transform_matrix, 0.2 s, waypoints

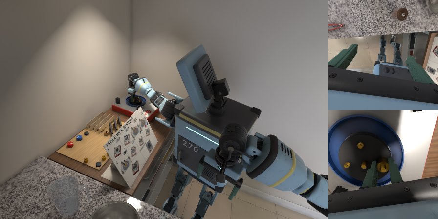R -206 -803 991, 0 0 -100, 94 35 0, 24. L 326 166 1287, 0 0 -100, 0 -100 0, 110. Base. Camera 775 233 1825, -69 -48 -54, -62 77 10
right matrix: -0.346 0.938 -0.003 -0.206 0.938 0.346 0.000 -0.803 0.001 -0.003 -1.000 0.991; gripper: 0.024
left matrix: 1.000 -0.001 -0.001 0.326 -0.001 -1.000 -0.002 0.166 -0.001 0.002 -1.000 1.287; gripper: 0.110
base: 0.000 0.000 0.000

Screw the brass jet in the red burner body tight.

right matrix: -0.348 0.937 -0.002 -0.206 0.937 0.348 0.000 -0.803 0.001 -0.002 -1.000 0.991; gripper: 0.034
left matrix: 1.000 0.000 0.000 0.326 0.000 -1.000 -0.001 0.166 0.000 0.001 -1.000 1.287
